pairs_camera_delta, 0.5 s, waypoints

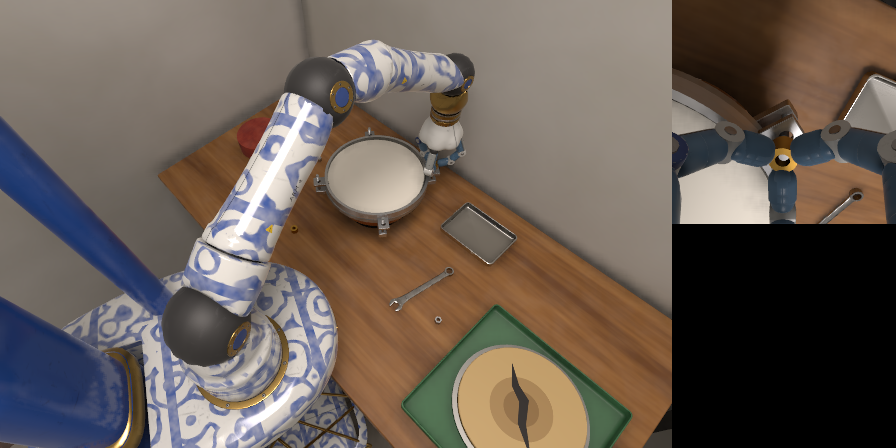R 230 -136 971, 6 55 83, 55 68 -49, 13, tips 0 -15 132, 13 6 132, -13 6 132. Base. Camera 1642, -7 -55 -83

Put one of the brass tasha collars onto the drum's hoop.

position x=+1 y=+5 z=+8 grip=+2 thumb thumb_x=+0 thumb_y=-1 thumb_z=+0 index index_x=+1 index_y=+0 index_z=+0 middle middle_x=-1 middle_y=+1 middle_z=+0 | base forward=+0 left=+0 turn_left=+0.0
